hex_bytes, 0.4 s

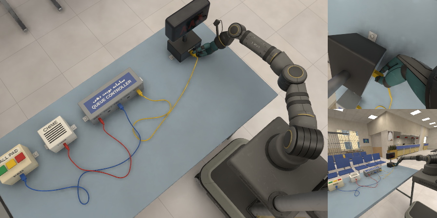R 142 1144 703, -95 10 -28, 9 99 6, 1, tips 13 31 104, 13 51 106, 5 38 53. Base. Camera 1183, 0 94 35, 100 0 0

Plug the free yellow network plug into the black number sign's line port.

800800800800800800EE68127CC8067FC83F807800800800800800800
